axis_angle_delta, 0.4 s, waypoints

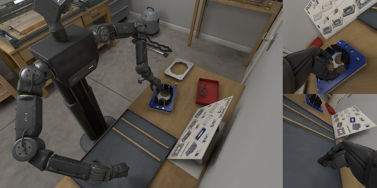R 552 -234 946, 0 -1 -100, 46 89 -1, 5, tips 13 29 105, 21 46 106, 6 48 105, -8 36 47, -18 35 43. L 395 318 946, 0 0 -100, -95 -30 0, 30, tips 13 -18 105, 20 -61 106, 5 -61 105, -8 -34 55, -18 -33 50. Base. Camera 813 -343 1873, -41 48 -78, 80 59 -5

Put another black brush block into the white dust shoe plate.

right position: 0.0 0.0 0.0; rotation: 1.00 -0.06 0.00 0.1; gripper: 0.0; thumb: 0.2 1.1 -0.4; index: -0.2 -0.8 -0.3; middle: -0.1 -0.3 -0.1; ring: 0.0 0.0 0.0; little: 0.0 0.0 0.0
left position: 0.0 -0.3 0.0; rotation: -0.08 0.11 0.99 1.0; gripper: 3.1; thumb: 0.0 0.0 0.0; index: 0.0 0.0 0.0; middle: 0.0 0.0 0.0; ring: 0.0 0.0 0.0; little: 0.1 0.0 -0.1
